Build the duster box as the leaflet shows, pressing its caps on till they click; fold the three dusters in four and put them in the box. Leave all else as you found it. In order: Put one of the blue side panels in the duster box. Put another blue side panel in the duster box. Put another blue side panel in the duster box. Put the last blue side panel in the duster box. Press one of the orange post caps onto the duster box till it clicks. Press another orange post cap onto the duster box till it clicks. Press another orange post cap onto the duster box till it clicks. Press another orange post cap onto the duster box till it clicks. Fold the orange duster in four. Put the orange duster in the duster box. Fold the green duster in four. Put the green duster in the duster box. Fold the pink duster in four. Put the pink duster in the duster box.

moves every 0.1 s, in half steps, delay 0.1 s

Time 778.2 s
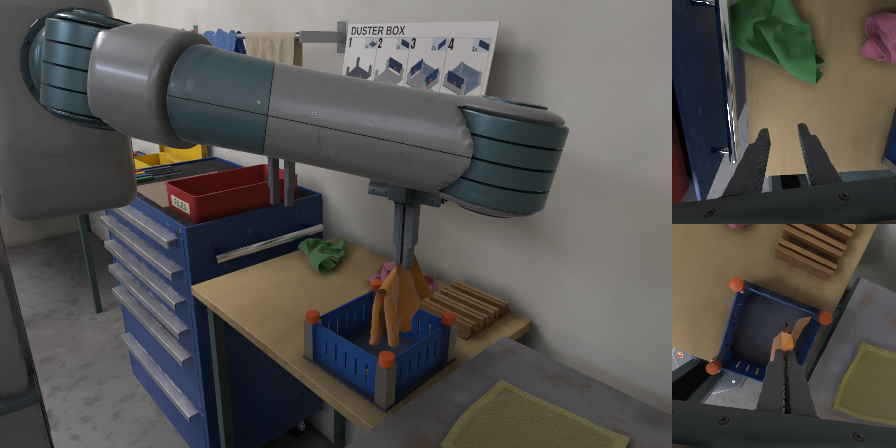C522 R531599445500600500585500447003e538531360 L466605544500598481581489442038e388529590

R486434507500464500500 L491458480471470503500
R479444512498462501500 L493464478471470503500e467500505
R474452518500460500500 L494468477471470503500e469502504
R465464524500460500500 L495472475471470503500e471504503
R458472531500458500500 L498476472471470503500
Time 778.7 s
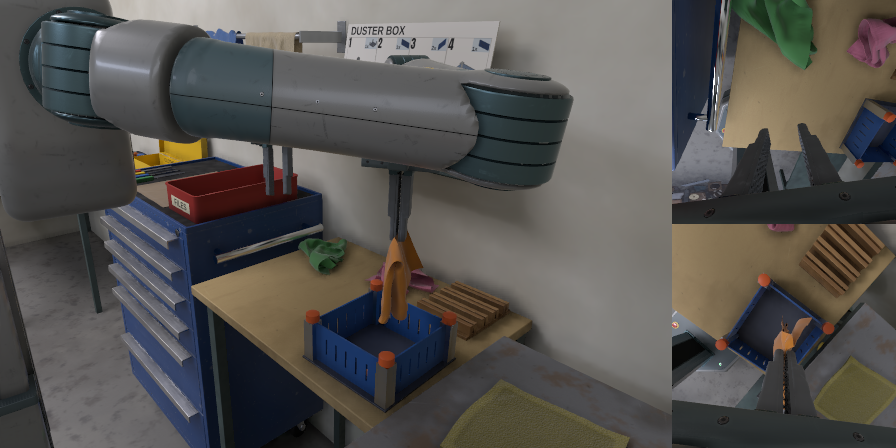C522 R528587448500600500596500472003e539525363 L464597540504592461591481464038e381528591

R452478533498458501500 L499476470471470503500
R450480534500458500500 L501478470471470503500
R452482536500458500500 L501478470471470503500
R452482536500458500500 L501478470471470503500
R450482534500456500500 L503478469472470502500
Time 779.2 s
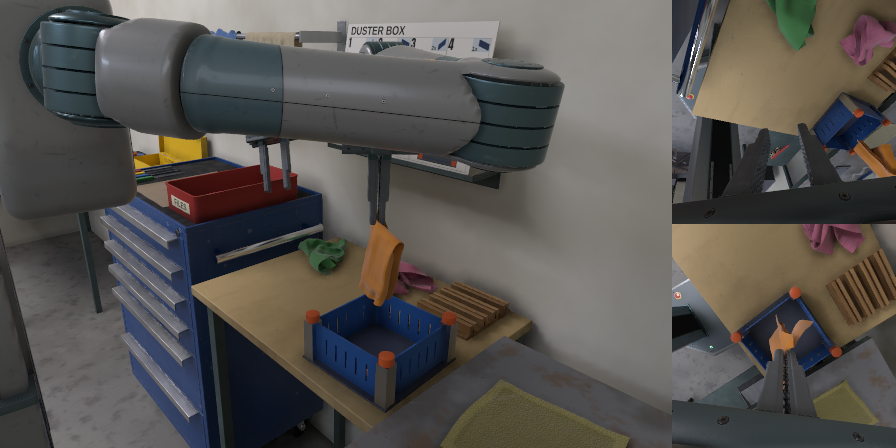C522 R518583455500600500600500503003e541523373 L465593534512582444597478490038e374530591

R450482534500456500500 L502480467472470502500
R450486537500456500500 L503482466472470502500
R449488539500458500500 L504484463472472502500
R448492541500458500500 L507490461472472502500
R447494543500458500500e500492570 L511494459472472502500
